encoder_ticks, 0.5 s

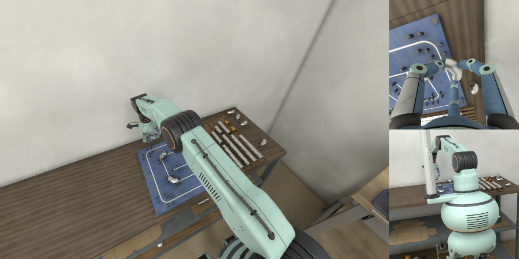R joints -11 63 41 -2 66 56, 675 130 870, 5 1 -100, 71 -71 3, 25, tips 0 -21 147, 16 10 146, -19 12 147. Torso joints 276. Base. Camera 45 173 1529, 63 -32 -71, -45 -89 0
1926,2760,2517,2028,2796,2687,25,0,-21,147,16,10,146,-19,12,147,276,0,0,2048

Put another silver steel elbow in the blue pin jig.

1879,2720,2621,2021,2763,2464,11,0,-12,143,8,5,142,-7,4,141,276,0,0,2048
